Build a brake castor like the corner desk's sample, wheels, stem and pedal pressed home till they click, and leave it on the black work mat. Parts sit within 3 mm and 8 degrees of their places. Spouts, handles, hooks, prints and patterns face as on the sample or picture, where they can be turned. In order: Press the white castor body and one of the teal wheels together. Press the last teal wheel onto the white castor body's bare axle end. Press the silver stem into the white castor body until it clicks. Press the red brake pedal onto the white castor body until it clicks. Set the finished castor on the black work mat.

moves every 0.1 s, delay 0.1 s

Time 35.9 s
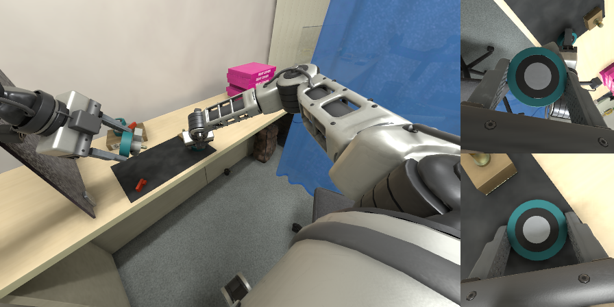C542 R464605389479582554593500537061e539529344 L437558330530581550497448586061e389527238

R498481498498500501500 L497503503505495494500
R497476496496501502500 L496504504507493492500
R493475491493502504500 L495505504508492491500
R489478486489502507500 L495505505508492490500
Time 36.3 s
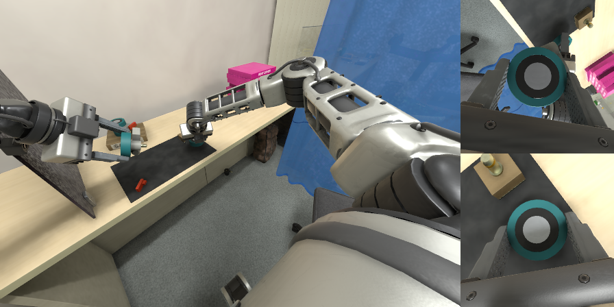C542 R463596387477584549593505535061e542525344 L435560331533573560483442580061e387532234

R486480482486502509500 L495505505509492490500
R486481481484502510500 L495505505509492490500
R485481481483502510500 L495505505508492490500
R485481481484502510500 L495505505508492490500
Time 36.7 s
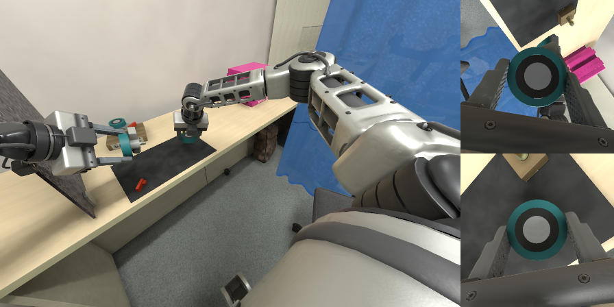C542 R457587379466589530592526529061e544523344 L433562333535559572465437569061e385539228

R485481480484502510500 L494505505509492490500
R485480480484502510500 L494505505509491490500
R485480481484502510500 L494505505508491490500
R485480481484502510500 L494505505508492490500
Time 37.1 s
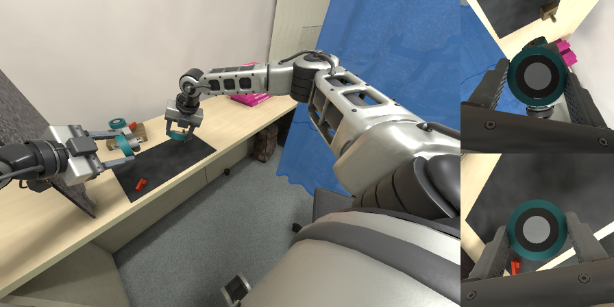C542 R450579371453588510588545518061e545524344 L431564336533544583447435555061e385547224

R485480481484503510500 L494505504508492490500
R484479481484503510500 L494505504509492490500
R484478481484502510500 L494505504509492490500
R484479481484502510500e499502500 L493505505508492490500
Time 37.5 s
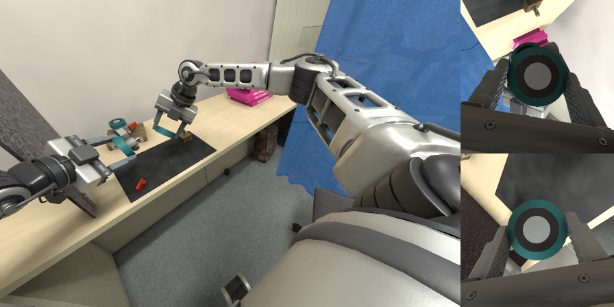C542 R444570363441580492580559502061e545526344 L428566337528528592432439540061e387557220

R484480480484502510500 L494504504507493492500
R483481478485502509500 L495503503506494494500
R484487479488501507500 L497502501504496496500
R486493482491501505500
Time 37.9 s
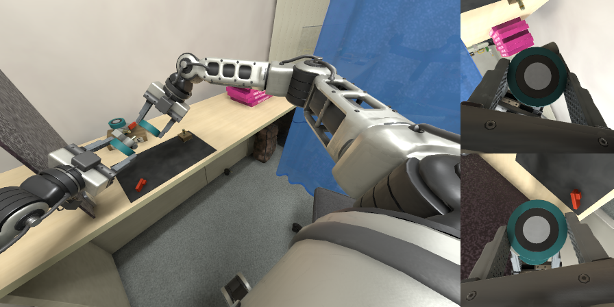C542 R437562354431569477572568486061e543527344 L426568339522518596423443529061e392568218

R491498488
R495500493 L500499501500500500500
R498501497500500501500
L500500500
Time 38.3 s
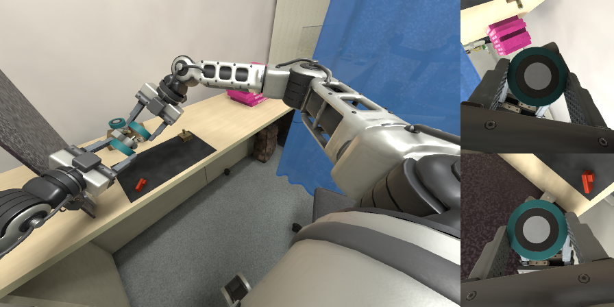C542 R434562350429566475570569483061e542528344 L426568339522518596423443528061e392568218

hold
hold
R499500499
R497501497
R496502495
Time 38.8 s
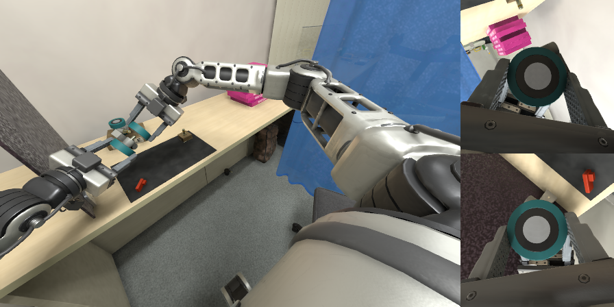C542 R434562350429566475570569483061e542528344 L426568339522518596423443528061e392568218

R496502495
R497502495
R496503495
R496503494
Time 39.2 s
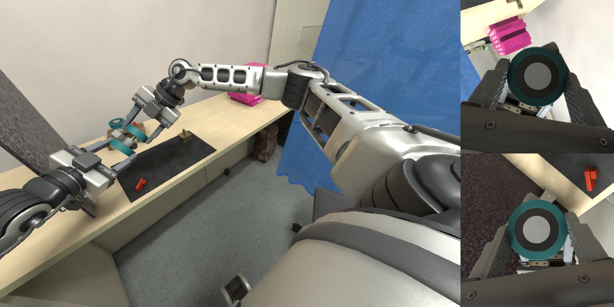C542 R432563348429566475570569483061e541529344 L426568339522518596423443528061e392568218

R496503494
R496503494
R495503493
R494503491
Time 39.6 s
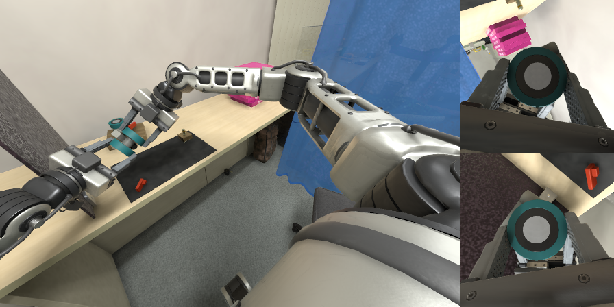C542 R430564346429566476570569483061e540529344 L425568339522518596423443528061e392568217

R493504489
R492505487
R491506485
R490506483
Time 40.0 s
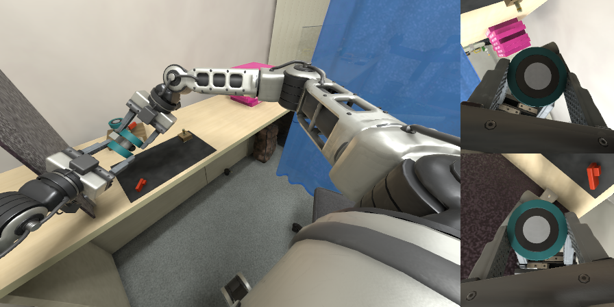C542 R429565345428566477570569482061e539529344 L424569338521519596423443528061e392568216

R490506481
R490506481
hold
hold
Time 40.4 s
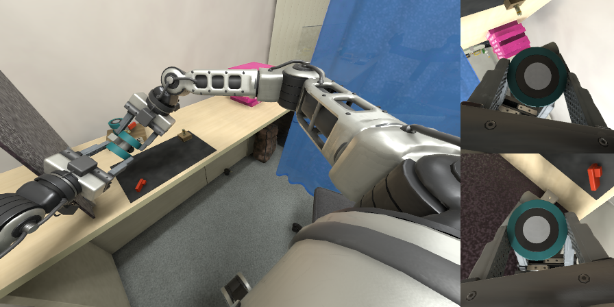C542 R428566344428566478570569482061e539528344 L423569337521520596423443528061e391568216

R489506478
R487507476
R486507475
hold
hold
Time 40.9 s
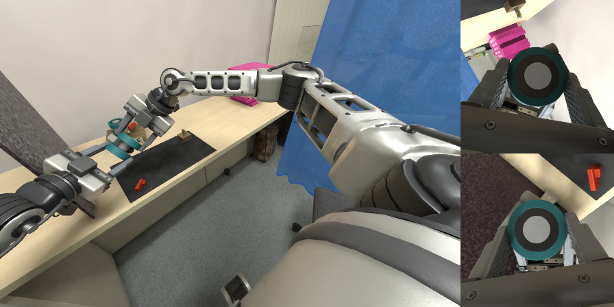C542 R428566344428566478570569482061e538528344 L423570337520521596423442529061e391568215

R490504480499498500500
R493502484500500499500e495492499
R495500488500499500500 Le502500509
R498499493
